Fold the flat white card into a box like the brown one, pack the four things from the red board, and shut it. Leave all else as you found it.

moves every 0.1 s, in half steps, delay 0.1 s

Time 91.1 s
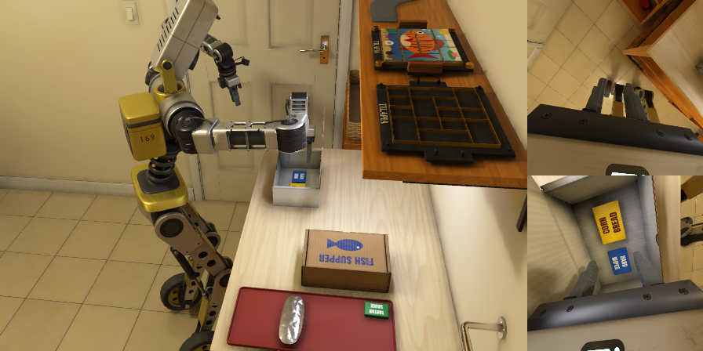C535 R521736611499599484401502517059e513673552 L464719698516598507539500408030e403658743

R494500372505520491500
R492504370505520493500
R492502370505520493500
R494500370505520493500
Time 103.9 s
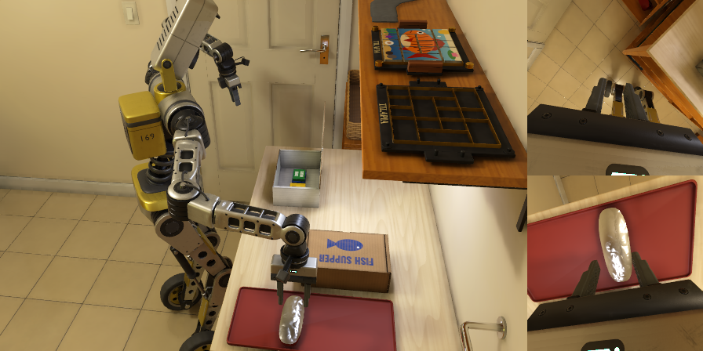C535 R511745462497599483401500514053e445684495 L464719697516598507539500408030e403657743

R497532492500504498500
R497530492
R497532494500502500500
R499534494
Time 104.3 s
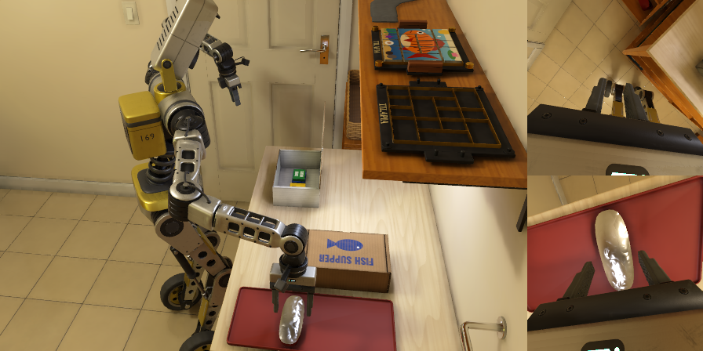C535 R510751461497599483401500516073e445684495 L464719697516598507539500408030e403657743

R499538496500502500500
R498536500
R498522500
hold
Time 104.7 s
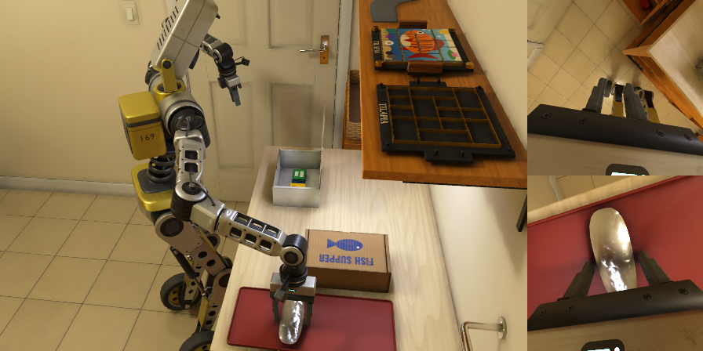C535 R510759460497599483401500517073e447685495 L464719697516598507539500408030e403657743

hold
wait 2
R500500500500500500497
hold
R500500500500500500497
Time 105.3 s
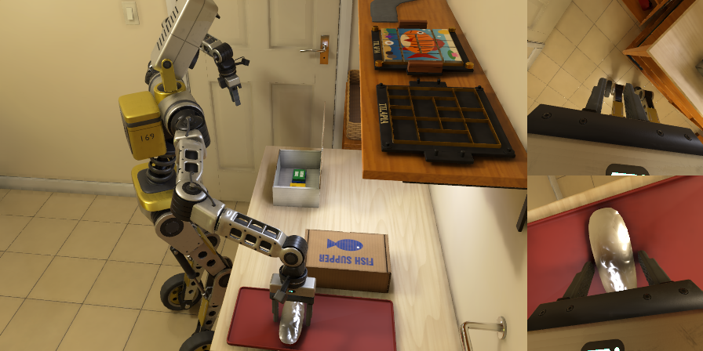C535 R510759460497599483401500517070e447685495 L464719697516598507539500408030e403657743

hold
R500500500500500500497
hold
R500500500500500500497
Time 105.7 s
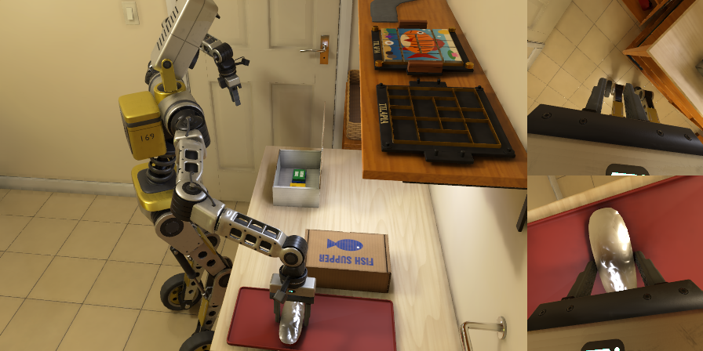C535 R510759460497599483401500517064e447685495 L464719697516598507539500408030e403657743

hold
R500500500500500500497
hold
R500500500500500500497
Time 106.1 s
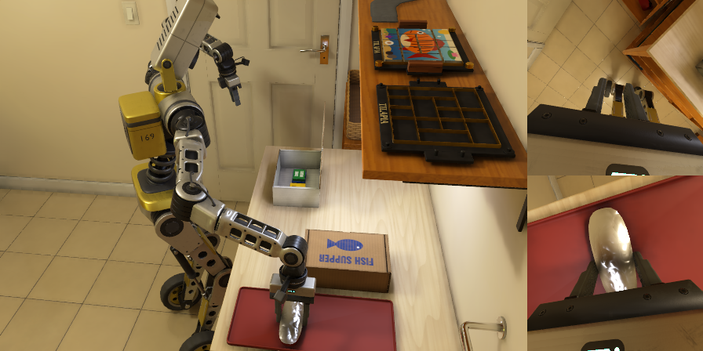C535 R510759460497599483401500517058e447685495 L464719697516598507539500408030e403657743

hold
hold
R500500500500500500497
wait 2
R500466502e488504500
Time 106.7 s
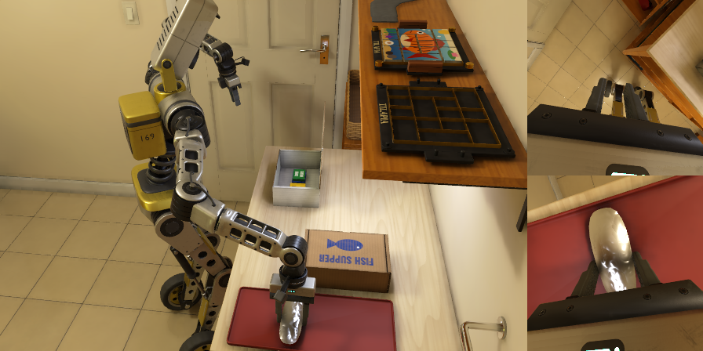C535 R510759460497599483401500517056e447685495 L464719697516598507539500408030e403657743

R499428504e481500497
R484406504e467490496
R469404512e459488498
R476426544e460492500
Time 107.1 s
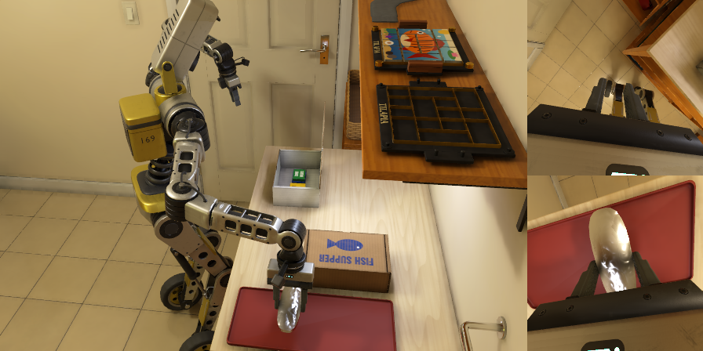C535 R508744461497599483401500517056e443684495 L464719697516598507539500408030e403658743

R491458580500498500500e472496500
R505482608e484500500
R515494625e500500500
R518500633e516500500
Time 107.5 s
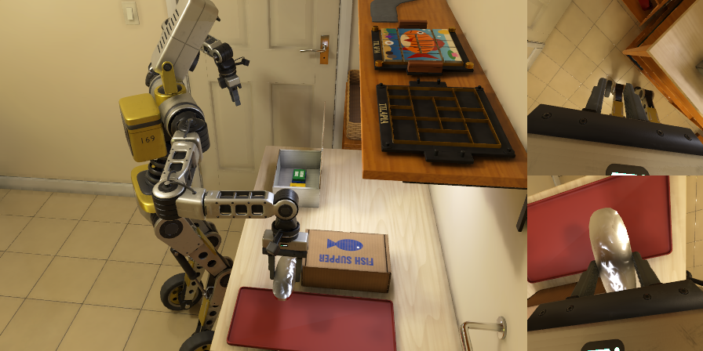C535 R507736479498598482401500516056e436683495 L464719697516598507539500408030e403658743

R521502634e532502500
R521502634e546498500
R519504635502498502500e559496502
R519502635e572498506
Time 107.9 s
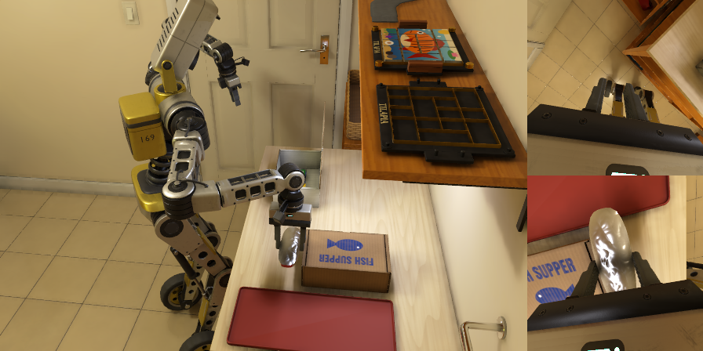C535 R511736507497598482401500516056e442683495 L464720697516598507539500408030e403658743

R521500634e582498511
R521500634
R518500633500498500500
R516500631
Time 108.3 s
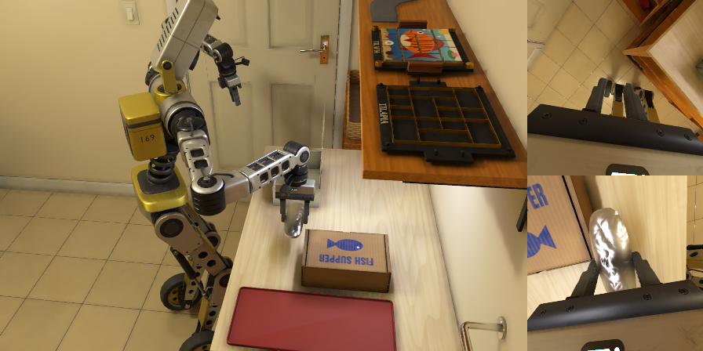C535 R515736536497598483401500515056e460682497 L464719697516598507539500408030e403658743

R516500631
R514500631
R512498632502498500500
R508498632e597488588
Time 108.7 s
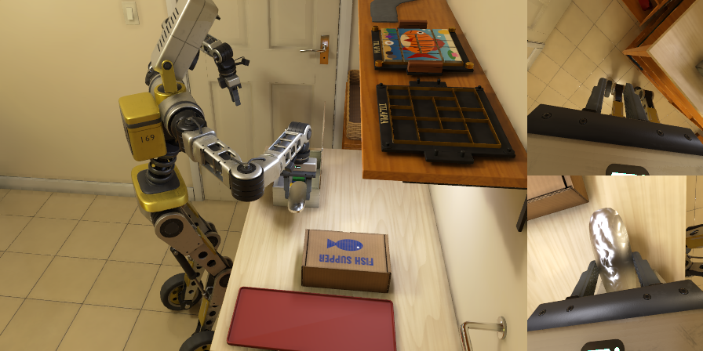C535 R519736565497598482401500514056e484680508 L464719697516598507539500408030e403658743

R506498632e590486597
R504496633500498500500e581488606
R504500629
R505514612
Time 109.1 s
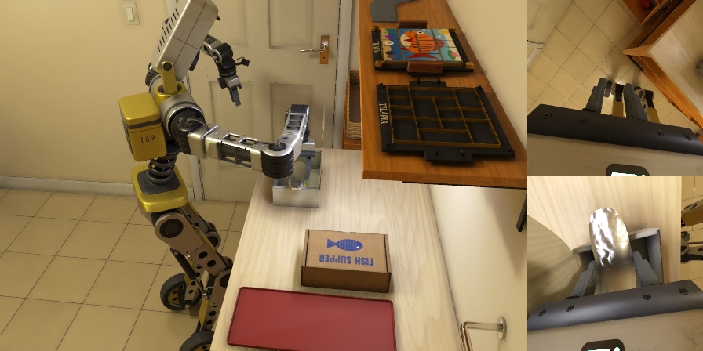C535 R520735593497598482401500513056e504678529 L464720697516598507539500408030e403658743

R504536590502498500500
R506564556
R506584527
R505574509
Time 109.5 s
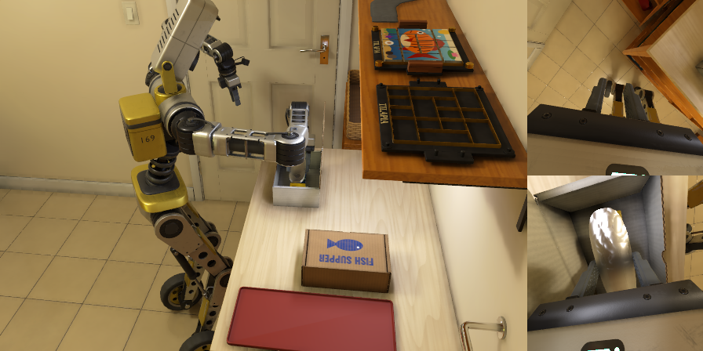C535 R521745610497598482401499512056e512681548 L464719697516598507539500408030e403658743

R503550504
R500524500
hold
hold
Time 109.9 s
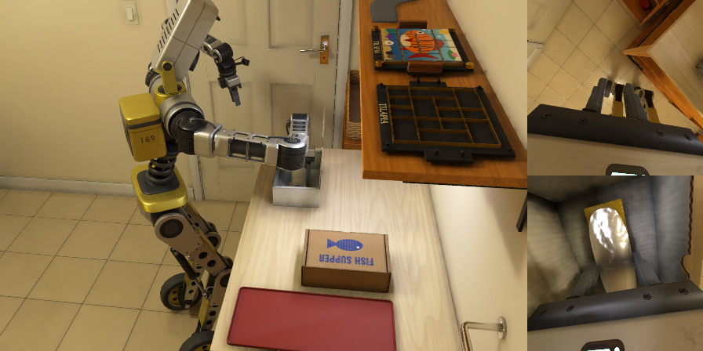C535 R521755611498598483401500512056e513687550 L464719697516598507539500408030e403658743

R500500500500500500511
hold
hold
hold
R500496500
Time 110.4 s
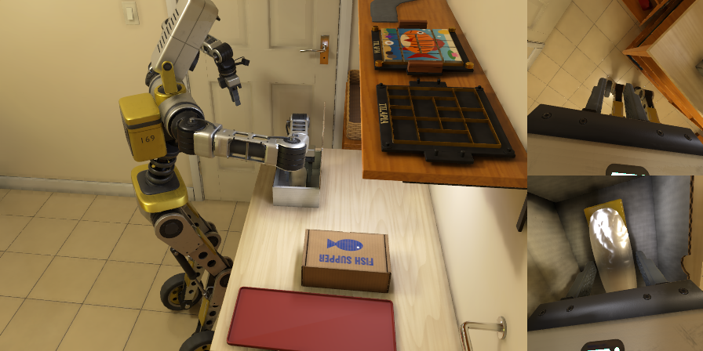C535 R521755611498598483401500512067e513687550 L464719697516598507539500408030e403658743

R500474498502500500500
R497446496506500499500
R491424493512500498500
R486414490516500498500
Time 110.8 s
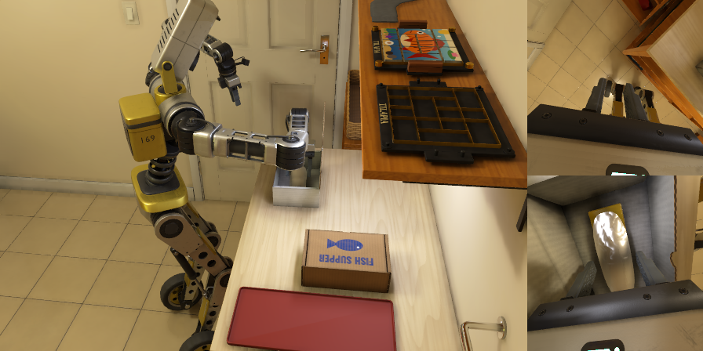C535 R521747610498599486401500512067e512685548 L464719697516598507539500408030e403658743

R486410488520500497500e479462448
R488416489520500497500 Le502496500
R493448495
R498484498
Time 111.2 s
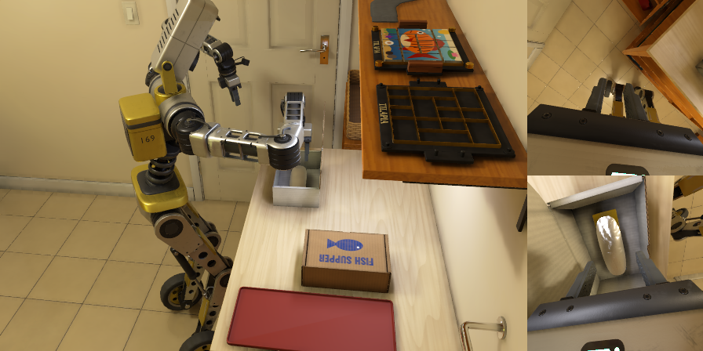C535 R518728608501600500401501512067e508677537 L464719697516598507539500408030e403658743

R500502500500500502500
hold
R500500500
B500500499
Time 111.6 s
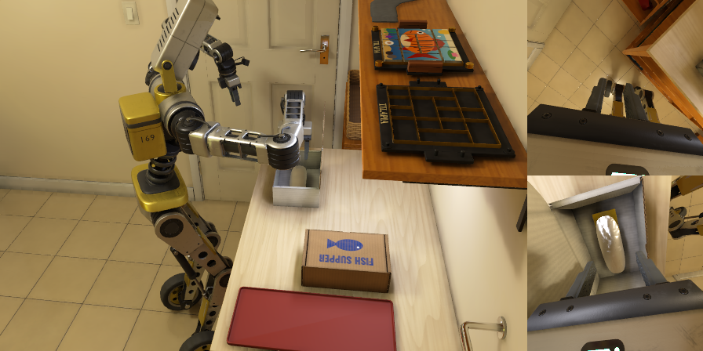C535 R518728608500600500401500512067e507676536 L464719697516598507539500408030e403658743

B500500492
B500500480
B500500465
R500500498 L502500498 B500500452
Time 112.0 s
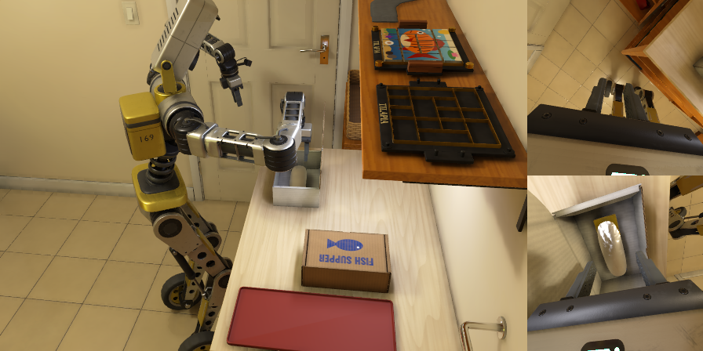C535 R518728604500600500401500516067e505676534 L467719695516598506535500406030e406658743

R500500498 B500500441
R500500498 B500500433
R500500498 B500500428
B500500426
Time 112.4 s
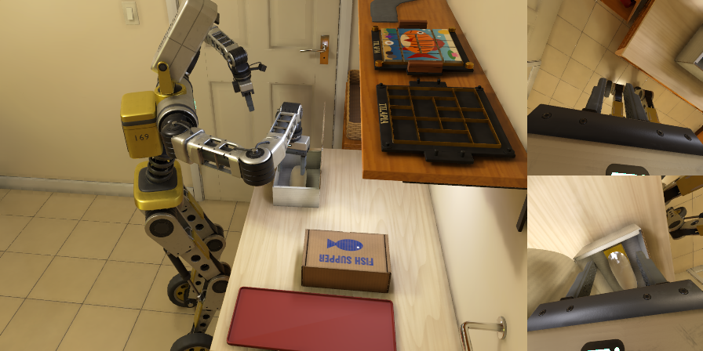C535 R514728583500600500406500534067e490676518 L481719683517598503518500402030e428658741

B500500428
B500500432
L500500500 B500500439
B500500448
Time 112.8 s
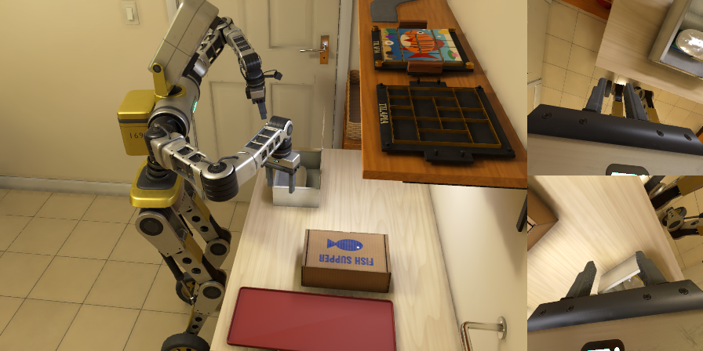C535 R504728562500600500415500553067e467676503 L493719666517598499496500400030e454658734

B500500461
R500500502 B500500475
L500500502 B500500489
R502500502
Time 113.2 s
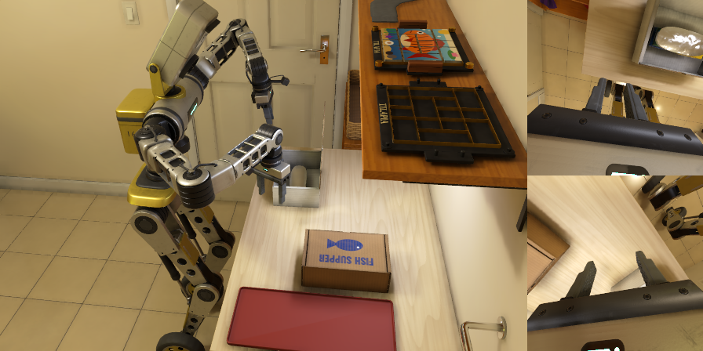C535 R498728552500600500421500561067e452676497 L498719657517598498486500401030e469657727

L498500502
hold
hold
hold
R522466529515490494463 L517510490499500496470
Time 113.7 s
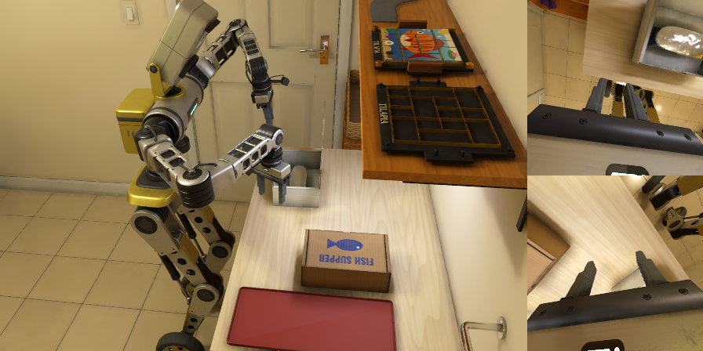C535 R498728552500600500421500561067e452676497 L498719657517598498486500401030e469658728

R543432561531482488500 L531520478499500492500
R553416574537478487500 L537526473499498492500
R553416574537478487500 L537524473499498490500
R551416574536478485500 L537522473499500490500
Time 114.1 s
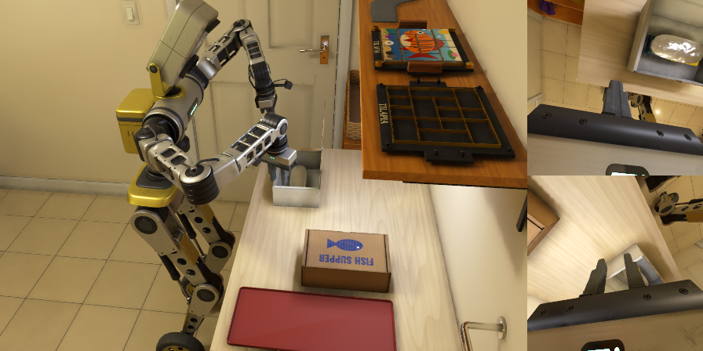C535 R506716562506598518415495552030e456674499 L503723653522598497487500401000e474657724

R550416572536478485500 L539522474499500490500
R550416570536478485500 L539524474499498490500
R553416563538478485500 L537524473499498490500e528498470
R560420542544474484500 L537524473499500490500e526496470
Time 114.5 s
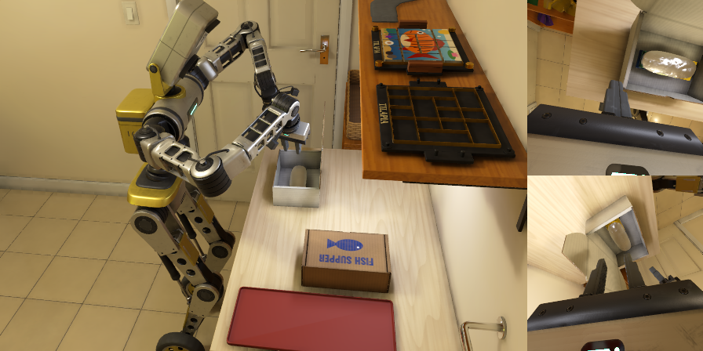C535 R517698578511589545407493535030e463672505 L511728648529596497487500401000e480657718

R571428516548472481500 L537522473499500490500
R585456500540476484500 L537522473499498492500
R589484498527484488500 L535522475499498492500
R559500500513492494500 L522514485497500494500
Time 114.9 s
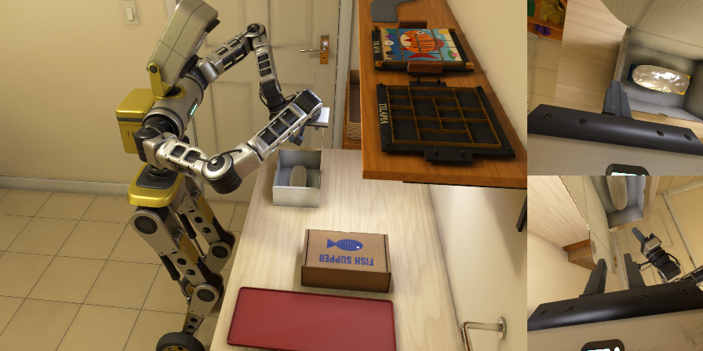C535 R532683583509569572401497515030e470675512 L519733642535594496488501401000e486658710

hold
hold
hold
hold
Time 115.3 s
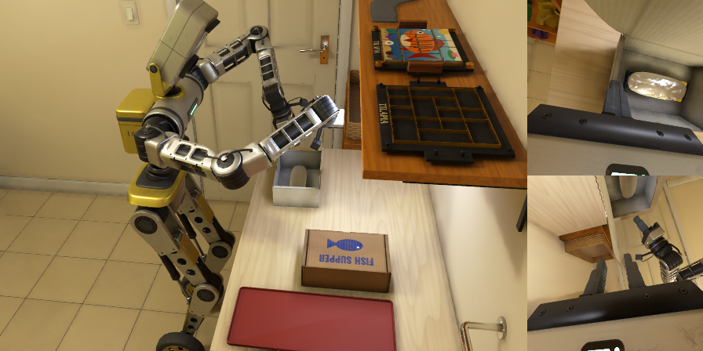C535 R539683583508564576401499511030e473676517 L521735640537593495488500401000e488659708

hold
R500500500
L500498502
hold
hold
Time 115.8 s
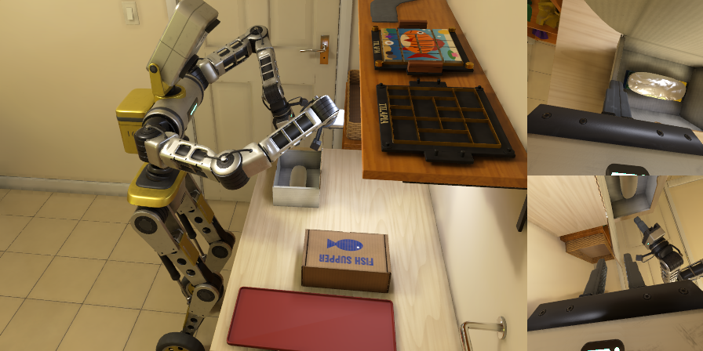C535 R539683583508564576401499512030e473676517 L522734640537593495488500401000e488659709

hold
R502514518 L500510500
R505530538500500502500 L500518500
R506538546 L500522500
R504536546 L500520500
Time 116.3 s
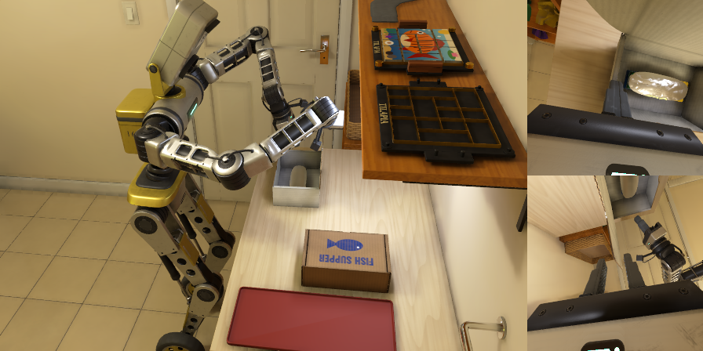C535 R540686587508564576401498512030e474678518 L522736640537593495488500401000e488660709

R504538544500500502500 L500520500502500500500
R503534540 L500520500
R504520526 L500512500
hold
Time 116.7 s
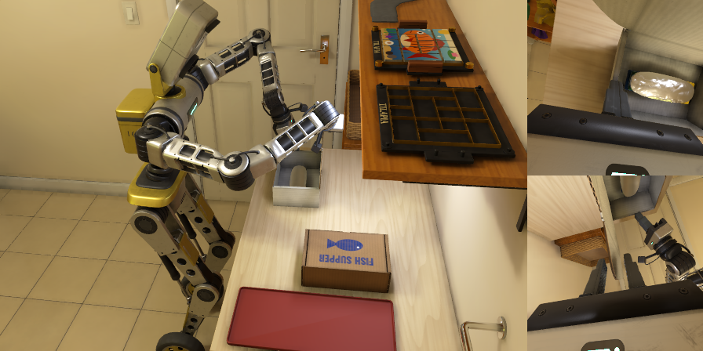C535 R541694596507564576401497512030e477681522 L522740640537593496488500401000e490661707

R502502500
hold
R502500500500500500470
hold
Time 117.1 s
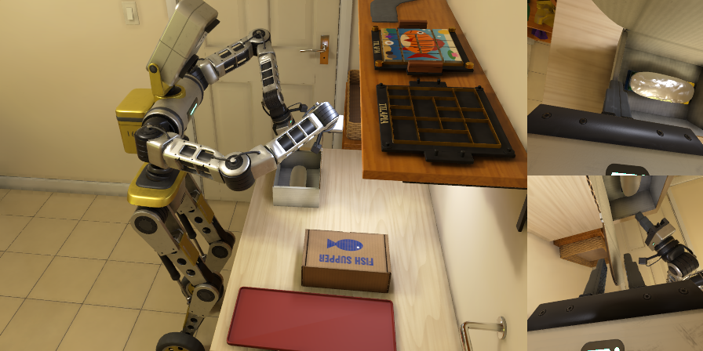C535 R541695597507564576401497512030e477682522 L522740640538593496488500401000e490661707

hold
R500500500
hold
hold
R500500500499500496500e495494491
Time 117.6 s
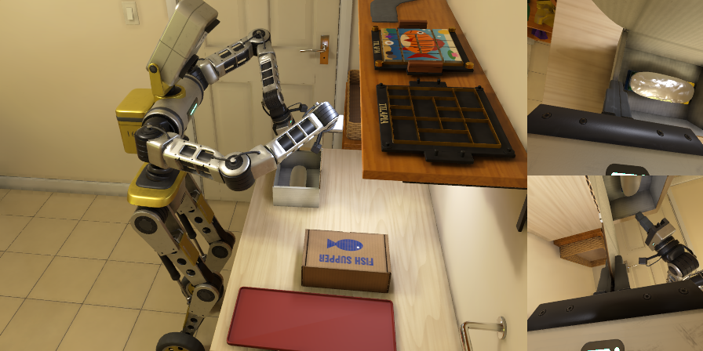C535 R541695597507564576401497512002e477682522 L522740640538593496488500401000e490661707

R488504502496500474500
R474506502495500452500
R468510502494500440500
R472514502494500438500
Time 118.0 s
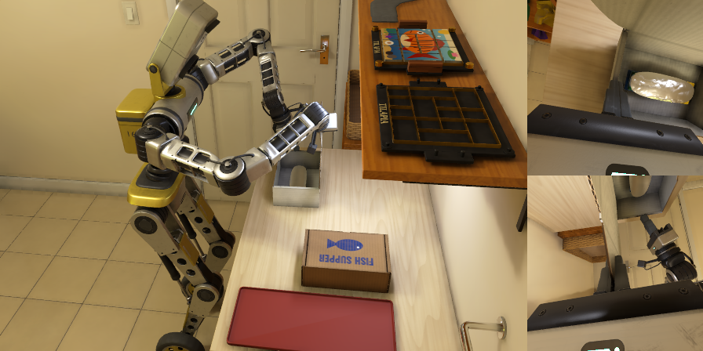C535 R538695598519564575402515512002e473682515 L522740640538592496488500401000e490661707

R476518501494500438500
R480520501494500438500
R482522500492500439500
R484522500492500439500
